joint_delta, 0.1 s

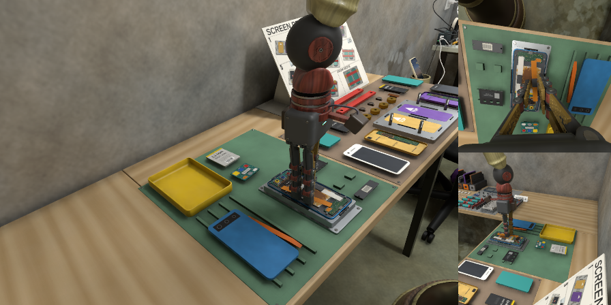R joints -21 33 38 87 0 22 39, 537 197 45, 0 0 -100, 30 95 0, 18. Torso joints 339. Camera 479 691 437, 34 -78 -52, -93 -35 -9

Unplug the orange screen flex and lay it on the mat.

R500501501500501497499491
